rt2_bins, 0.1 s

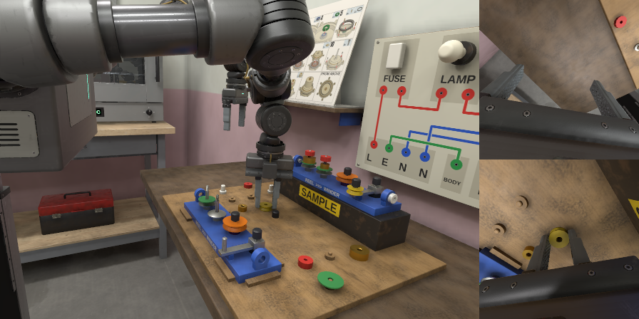R 542 -68 29, 0 0 -100, 94 -34 0, 30. L 546 261 175, 0 0 -100, -64 -77 0, 110. Camera 271 -692 316, 29 92 -26, 96 -29 5

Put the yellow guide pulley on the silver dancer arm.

0 127 126 132 128 128 128 252 128 128 128 128 128 128 0
